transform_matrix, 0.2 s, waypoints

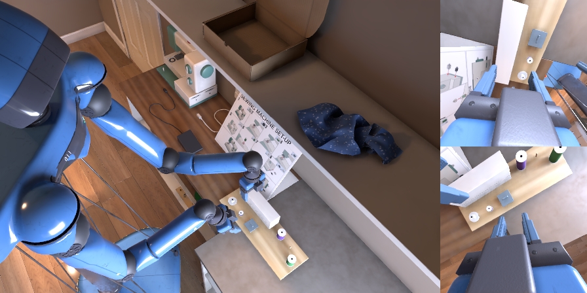R 518 -14 912, 50 10 -86, 19 -98 0, 36. L 601 118 922, 7 -2 -100, -83 -56 -5, 70. Base. Camera 425 -552 2168, 4 59 -81, 100 -6 0
right matrix: 0.844 0.190 0.501 0.518 0.162 -0.982 0.100 -0.014 0.511 -0.003 -0.860 0.912; gripper: 0.036
left matrix: 0.554 -0.829 0.074 0.601 -0.830 -0.557 -0.021 0.118 0.059 -0.049 -0.997 0.922; gripper: 0.070
base: 0.000 0.000 0.000

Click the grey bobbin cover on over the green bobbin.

right matrix: 0.845 0.191 0.499 0.519 0.163 -0.982 0.100 -0.014 0.509 -0.004 -0.861 0.911
left matrix: 0.527 -0.850 0.022 0.632 -0.850 -0.527 -0.002 0.107 0.013 -0.018 -1.000 0.920
